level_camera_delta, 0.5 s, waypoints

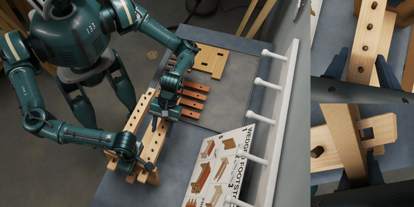R -139 903 276, -1 100 -2, -38 -2 -93, 18. L -35 868 397, -20 87 -45, -93 -2 37, 50. Base. Camera 1863, -6 86 51, 100 7 0

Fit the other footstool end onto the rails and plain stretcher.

R499504499503499499482 L515460519503493501500 B500500500
